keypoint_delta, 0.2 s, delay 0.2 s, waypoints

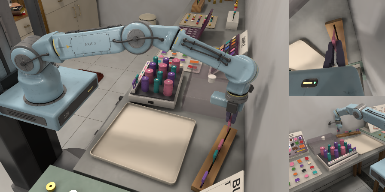R 304 547 584, 7 100 -5, 83 -8 -55, 7. Camera 633, 0 61 79, 100 0 0

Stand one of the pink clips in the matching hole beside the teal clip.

R461428536504499497493501505
